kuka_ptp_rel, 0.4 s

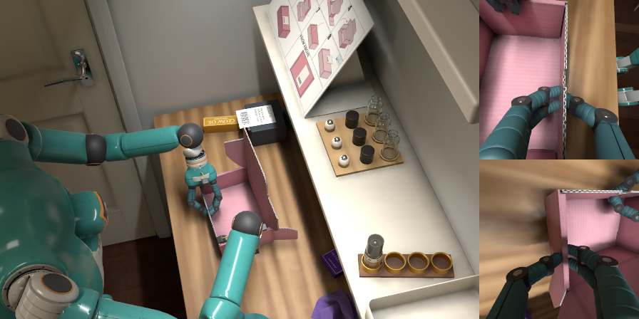R joints 59 40 -50 88 69 -71 -32, 524 -79 71, 16 37 -91, 11 91 39, 3, tips 0 -3 142, 12 16 147, -12 17 147. L joints 41 23 -20 87 60 -94 28, 462 77 40, -6 -50 -87, -99 13 -1, 0, tips 0 11 143, 12 -3 145, -12 -3 143. Torso joints 481. Base. Camera 208 -948 1595, 21 58 -79, 91 -40 -6

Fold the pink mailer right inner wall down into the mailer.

R: PTP_REL {A1 -0.30, A2 -0.18, A3 -0.15, A4 -0.15, A5 -0.31, A6 0.33, A7 -0.09}
R: GRIP(2.6)
R: SET_thumb({thumb_x 0.0, thumb_y -15.4, thumb_z 7.8})
R: SET_index({index_x 0.0, index_y 21.6, index_z 10.1})
R: SET_middle({middle_x 0.0, middle_y 24.2, middle_z 11.9})
